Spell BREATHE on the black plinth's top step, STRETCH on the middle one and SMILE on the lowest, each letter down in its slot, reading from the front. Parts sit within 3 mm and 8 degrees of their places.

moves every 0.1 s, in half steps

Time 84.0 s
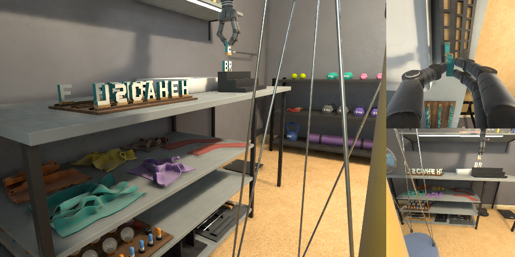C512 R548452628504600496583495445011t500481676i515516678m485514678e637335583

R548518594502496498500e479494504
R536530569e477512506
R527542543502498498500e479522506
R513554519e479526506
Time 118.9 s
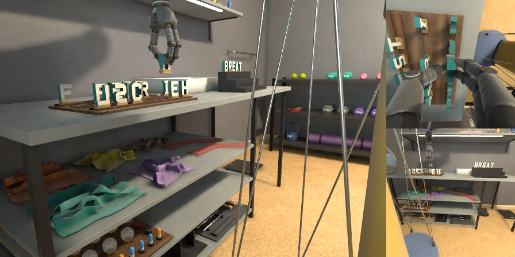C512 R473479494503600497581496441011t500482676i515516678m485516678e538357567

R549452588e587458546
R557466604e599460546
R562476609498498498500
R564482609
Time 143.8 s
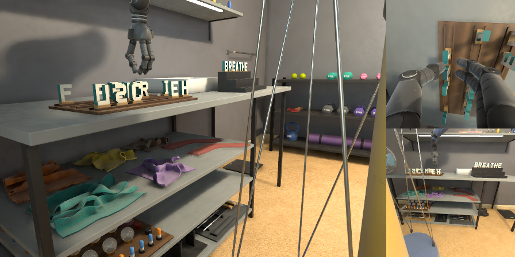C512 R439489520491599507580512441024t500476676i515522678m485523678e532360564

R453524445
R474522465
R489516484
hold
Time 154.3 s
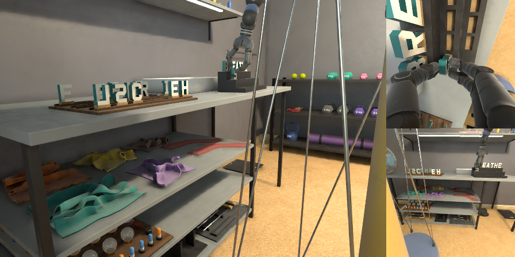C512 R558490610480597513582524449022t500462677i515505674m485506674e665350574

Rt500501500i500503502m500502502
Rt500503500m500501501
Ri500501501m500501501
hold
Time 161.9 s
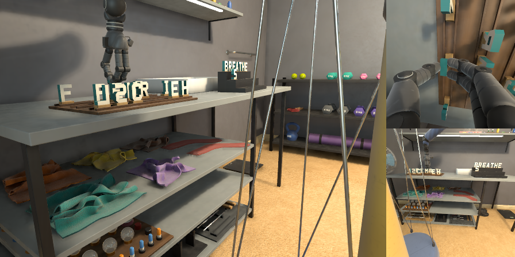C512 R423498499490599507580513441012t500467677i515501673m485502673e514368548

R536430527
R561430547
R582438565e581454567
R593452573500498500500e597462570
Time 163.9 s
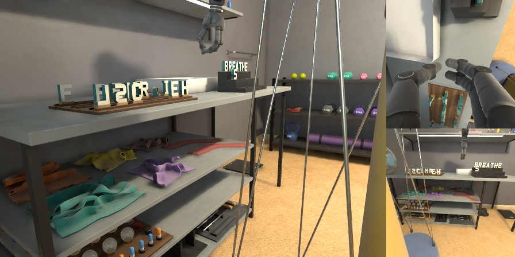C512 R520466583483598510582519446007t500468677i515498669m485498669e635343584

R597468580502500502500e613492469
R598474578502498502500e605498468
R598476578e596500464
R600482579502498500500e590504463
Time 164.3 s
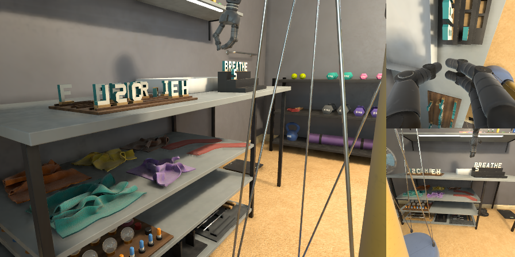C512 R541461601481598511582521447007t500468677i515498669m485498669e658342577

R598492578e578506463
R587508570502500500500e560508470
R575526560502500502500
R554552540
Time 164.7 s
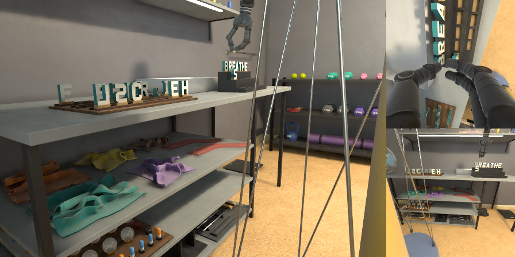C512 R560463617480597511582523448007t500468677i515498669m485498669e672343571

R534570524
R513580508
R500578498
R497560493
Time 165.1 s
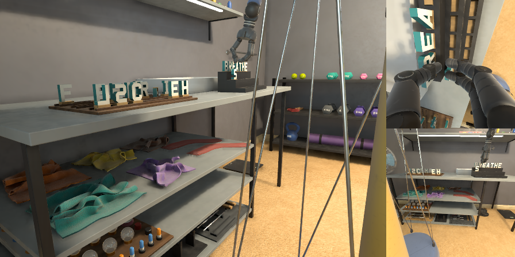C512 R564480621480597511582522448007t500468677i515498669m485498669e670347572

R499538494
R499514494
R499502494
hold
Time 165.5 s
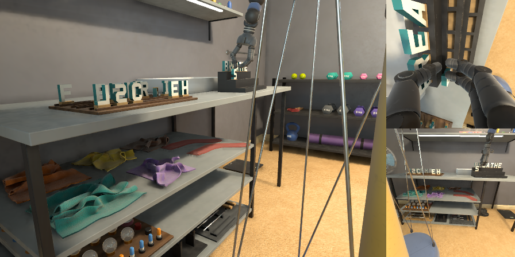C512 R564485621480597511582523448007t500468677i515498669m485498669e669348572

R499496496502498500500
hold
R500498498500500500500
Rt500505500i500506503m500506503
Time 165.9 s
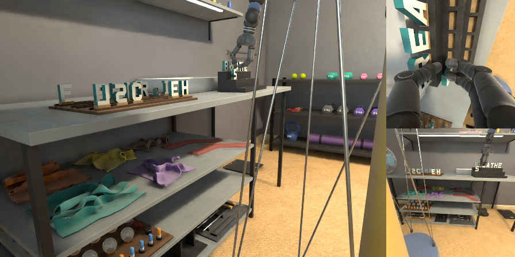C512 R564485621480597512583523449007t500468677i515498669m485498669e669348572

R501496496
Rt500505500i500506503m500506503
Rt500504500i500506503m500506503
Rt500503500i500506503m500506503
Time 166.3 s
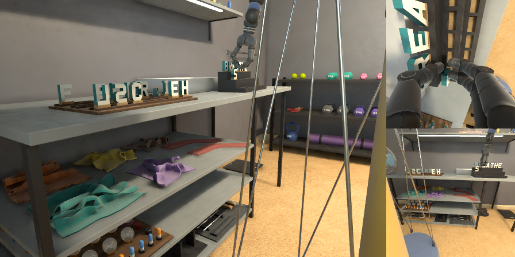C512 R564485621480597512583523449008t500473677i515504672m485504672e669348572

Ri500506503m500506502
Ri500506503m500505502
Ri500506502m500505501
Ri500505501m500505501
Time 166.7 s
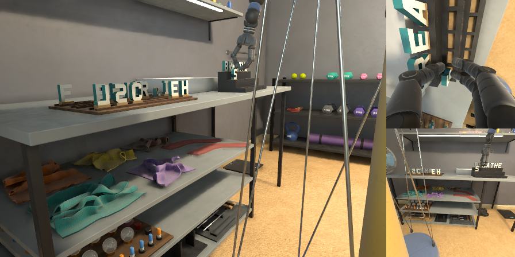C512 R564485621480597512583523449014t500476677i515512677m485511676e669348572

Ri500504501m500504501
Ri500505501m500505501
Ri500505501m500505501
hold
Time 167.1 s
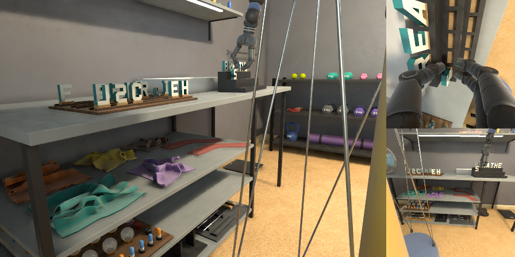C512 R564485621480597512583523449019t500476677i515518678m485517677e669348572

Ri500504501m500505501
Ri500504501m500505501
Ri500503500
R498494498m500504500
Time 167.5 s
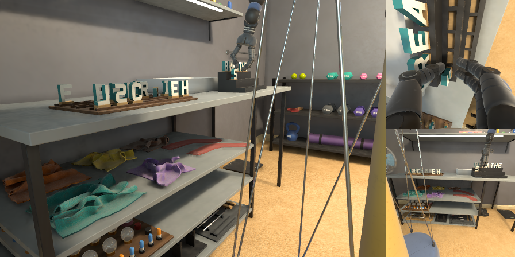C512 R564485621480597512583523449024t500476677i515522678m485522678e669348572

Rm500504500
Rm500504500
Rm500505500
Rm500505500
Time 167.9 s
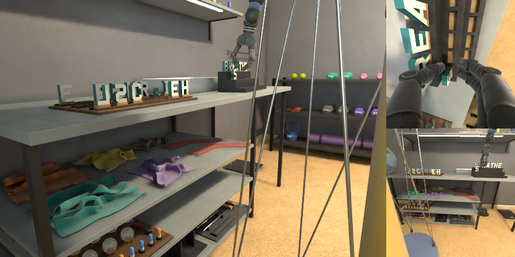C512 R564485621480597512583523449027t500476677i515523678m485527678e669348572

R497486493e498494502
R490468486e498490502
R473450469e498490502
R447440444502498498500e484492507
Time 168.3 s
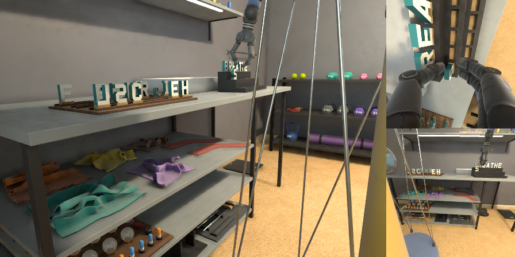C512 R561480618480597512583524449028t500476677i515523678m485531678e669346572

R426442424505498495500e462488520
R411452409505496493500e442488530
R406466402505496493500e421490535
R404480402505496493500
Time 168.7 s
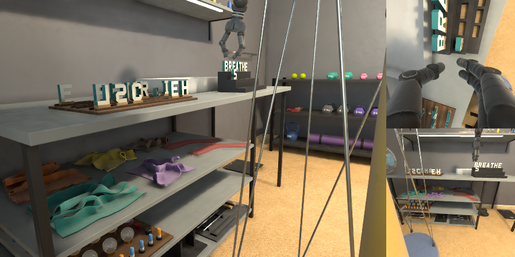C512 R544470599483597515585523452029t500476677i515523678m485531678e658344577

R404492400505496493500
R407508398505494493500e374502534
R406518400507494493500e360502534
R409526405508494491500
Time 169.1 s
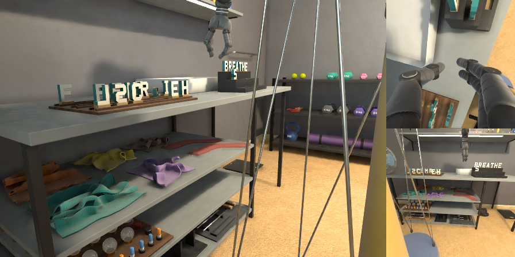C512 R524471578487597520587521456029t500476677i515523678m485531678e630343585

R413530407508496491500
R413524409507496493500
R415522408507494493500e346518499
R417518410507494493500e346518489
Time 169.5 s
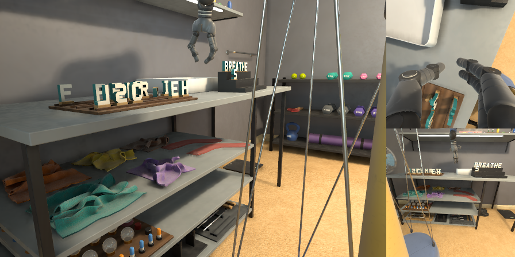C512 R505478559492597525590518460029t500476677i515523678m485531678e596347586

R417520410507496493500e345518480
R417522410507496493500e347522471
R415520410507496493500e345522458
R415522410507496493500
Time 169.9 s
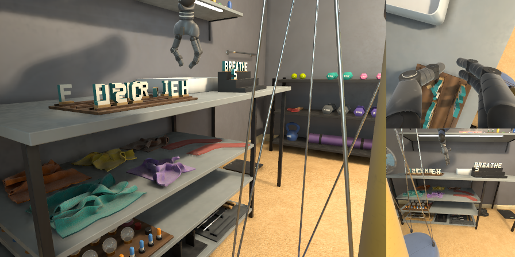C512 R487483539496596529592515464029t500476677i515523678m485531678e561351578

R416524412507496495500
R415528410507496495500
R413534405507496495500
R417536410507496497500e371516416
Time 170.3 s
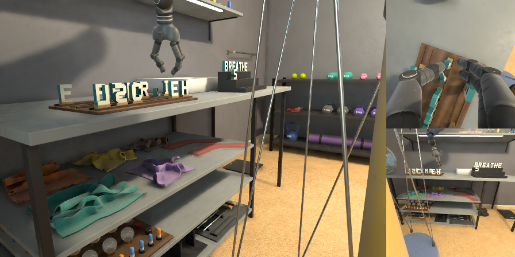C512 R469490520499594534594513467029t500476677i515523678m485531678e531359563

R430538425504496499500e379476415
R451534446e411472431
R473528471e452492459
R490520486500500500500e484510485
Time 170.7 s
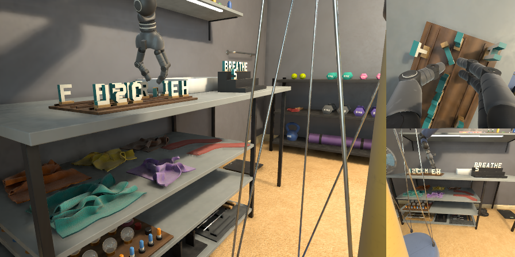C512 R458498507500593536594512469028t500476677i515523678m485531678e511356547

hold
hold
hold
hold
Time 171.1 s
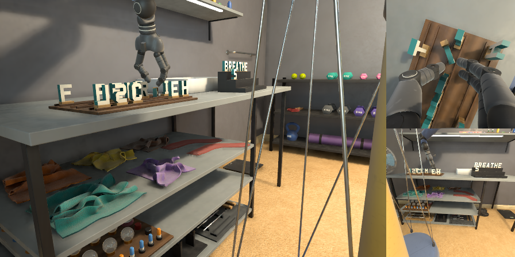C512 R458499507500593536594512469028t500476677i515523678m485531678e510357547

hold
R500506498500500502500
R502514500
R502518500500502502500
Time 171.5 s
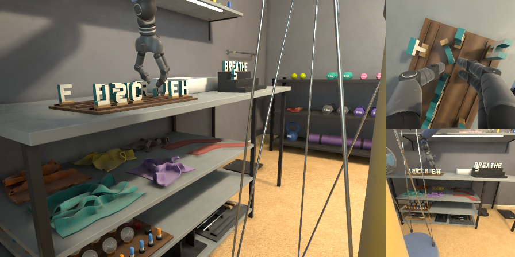C512 R458501507499593536594513469028t500476677i515523678m485531678e511358547

R500516500
R502520500
R502522502
R500520502
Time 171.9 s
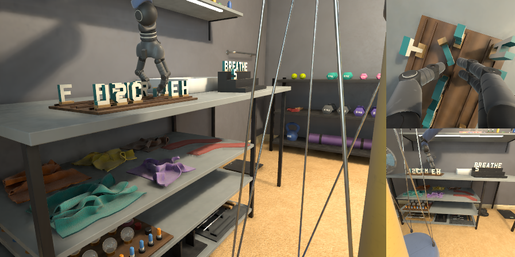C512 R458506508499594535594513468028t500476677i515523678m485531678e511362547

R500514500
R500510498
R500506498
hold
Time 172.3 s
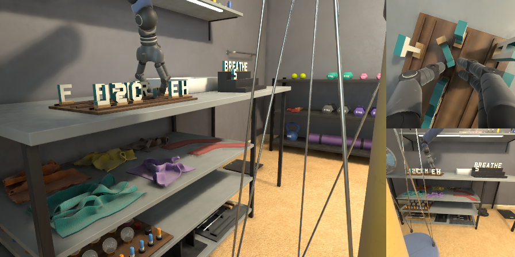C512 R458509509499594535594513468028t500476677i515523678m485531678e511364546

hold
hold
Rt500506500i500493498
hold
Rt500507500i500493499
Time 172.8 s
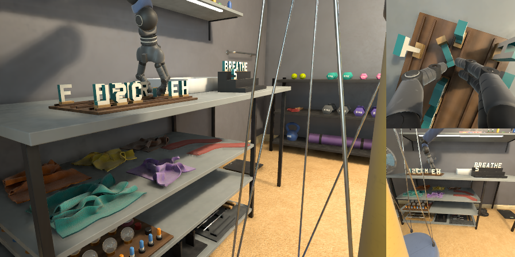C512 R458509509499594535594514468021t500481677i515517676m485531678e511364547

Ri500494499
Ri500494499
Rt500503499i500494498
Rt500504499i500494499
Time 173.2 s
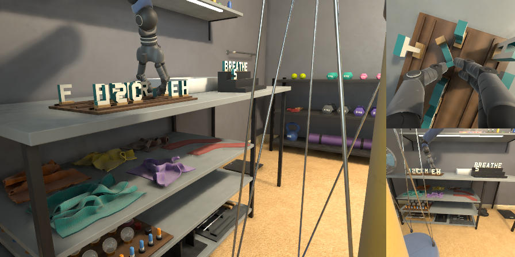C512 R458509509499594535594514468017t500482677i515514676m485531678e511364547

Rt500506498
Rt500507497
R500498498t500507497
Rt500507497i500494498
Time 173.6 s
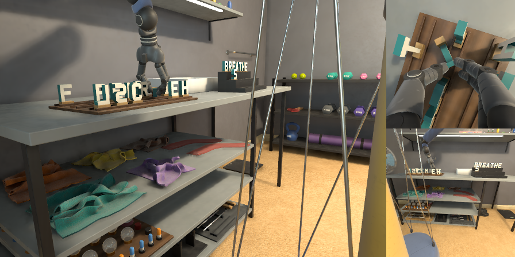C512 R458509509499594535594513468016t500484676i515515677m485531678e511364547

hold
hold
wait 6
R500496498
R500492498
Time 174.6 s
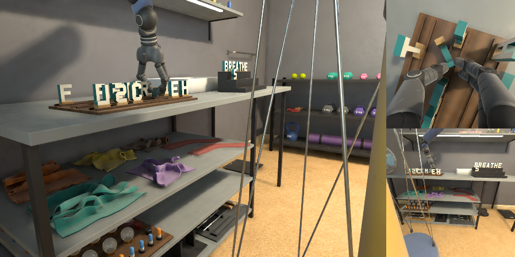C512 R458509509499594535594513468016t500485676i515515678m485531678e511364547

R500486498
R501482496
R501478496
R500478498
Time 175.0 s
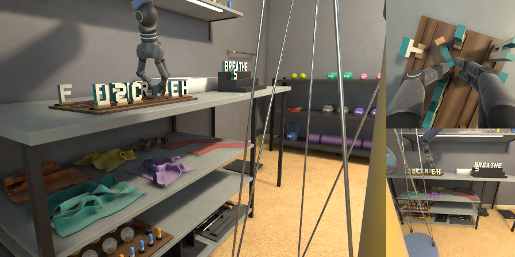C512 R458506509498594535594514468016t500485676i515515678m485531678e512362547

R500484498
hold
hold
hold
R500480498
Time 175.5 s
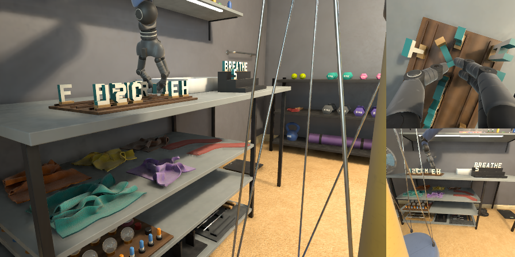C512 R458504509499594535594514468016t500485676i515515678m485531678e512360548

R500458500
R503432505e508450514
R510418514498504500500e518432524
R519424532481520495500e556436551
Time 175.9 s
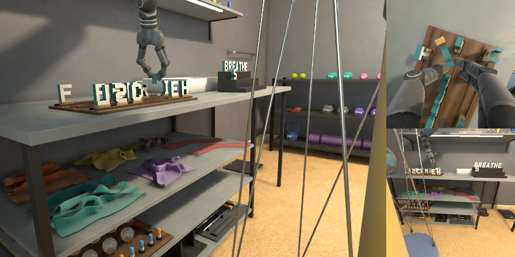C512 R459492511498594535593514467016t500485676i515515678m485531678e514350551

R526438549463536491500e600454579
R528456558452544494500
R529472556452544497500
R527478554453544502500
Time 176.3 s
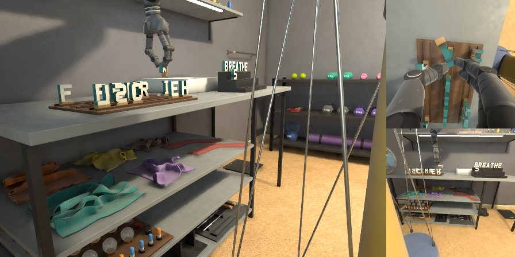C512 R464482520508599509582498444016t500485676i515515678m485531678e537345568

R526484547452542506500
R526490545454542510500
R529494544457542515500
R529500544458542519500
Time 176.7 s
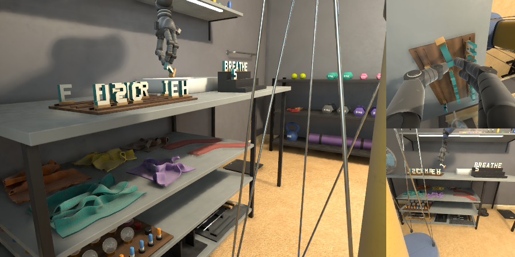C512 R469479531499596470560477423016t500485676i515515678m485531678e567353580

R529506544459542523500
R529512542463542528500e662564515
R531518542466544532500e668564504
R531522540467544537500e666568491
